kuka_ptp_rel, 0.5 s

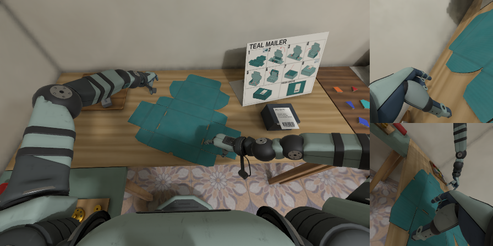R joints 108 67 37 140 7 21 -102, 355 -128 66, 12 17 -98, 57 80 21, 52, tips 13 -4 105, 13 83 105, 5 37 62, -8 34 55. L joints 95 20 50 57 15 1 -56, 719 146 66, 19 -7 -98, -93 30 -21, 52, tips 13 5 105, 13 -83 105, 5 -37 62, -8 -34 55. Torso joints 725. Base. Head -1 58. Camera 124 -3 643, 53 -1 -85, -2 -100 0

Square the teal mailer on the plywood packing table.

R: PTP_REL {A1 -9.64, A2 -2.40, A3 -1.34, A4 -4.58, A5 -9.51, A6 0.28, A7 -8.27}
R: GRIP(51.2)
L: PTP_REL {A1 -6.70, A2 -0.57, A3 1.66, A4 -5.45, A5 -3.14, A6 -0.21, A7 -3.48}
L: GRIP(51.2)
